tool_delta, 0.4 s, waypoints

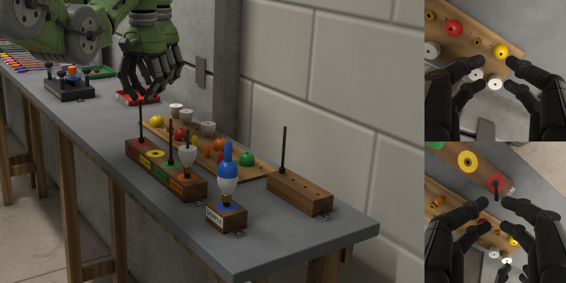R -141 360 1215, 0 100 0, -94 0 35, 15, tips 19 -15 147, 18 15 147, -18 14 146, -18 -14 146. L -123 373 1383, -1 100 0, -88 -1 47, 25, tips 18 20 147, 18 -21 147, -18 -21 147, -18 20 146. Base. Camera 500, 1 36 93, 100 -2 0

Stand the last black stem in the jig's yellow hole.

R507442447500500500501t500500500i500501500m500501500r500498501 L500476539501482500499i500500500m500500500r500499500 B500500500
